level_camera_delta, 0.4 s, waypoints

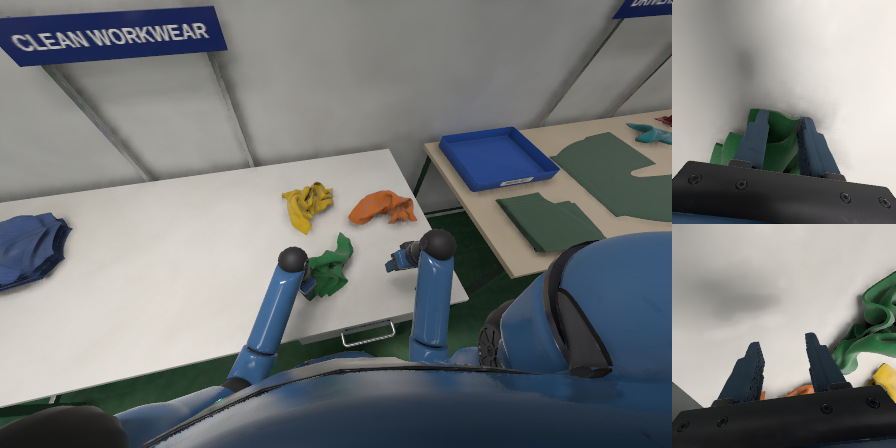R 192 685 318, -18 96 21, -97 -14 -22, 47. L -108 780 274, 1 100 0, -75 1 66, 35. Base. Head -12 55. Camera 1617, 0 82 57, 100 0 0

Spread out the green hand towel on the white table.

R500500501500500500500 L493505500500500501491 B500500500
